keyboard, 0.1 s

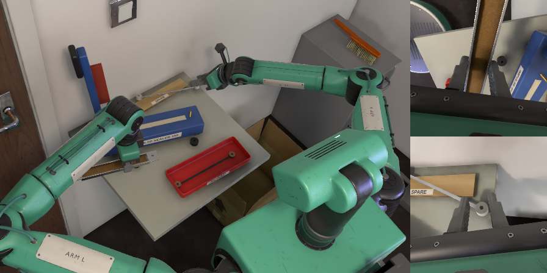R 120 1175 1105, -65 68 35, 57 13 81, 29. L -86 1061 671, 0 100 0, -36 0 93, 31. Base. Camera 1216, 10 80 59, 99 -12 0

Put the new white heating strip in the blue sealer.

R> f4 s1 L> x10
